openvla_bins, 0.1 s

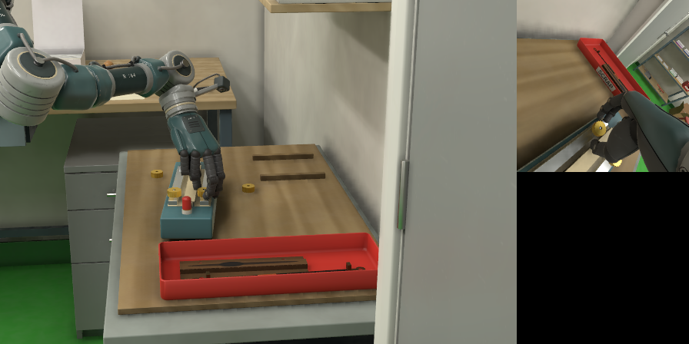R -100 29 1591, -1 95 32, 51 28 -81, 37, tips 15 20 124, 24 72 125, 6 73 125, -10 41 60, -22 40 55. Base. Camera 623, 0 -95 -32

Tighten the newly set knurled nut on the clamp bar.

128 128 128 128 99 118 103 128 128 128 128 128 128 128 127 128 128 129 129 128 128 129 128 128 128
